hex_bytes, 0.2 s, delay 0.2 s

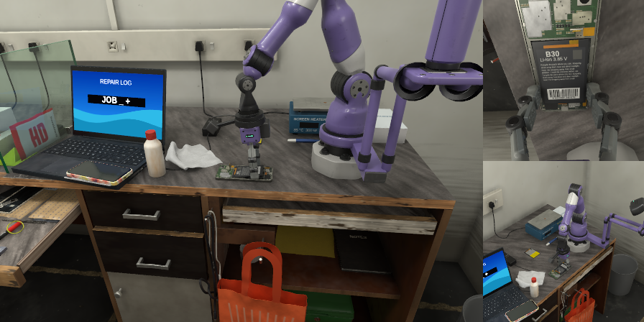R 25 373 667, 10 99 -1, 12 0 99, 51. Camera 394, -1 47 88, 100 2 0

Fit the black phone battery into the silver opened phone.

80080080080480080E6EF
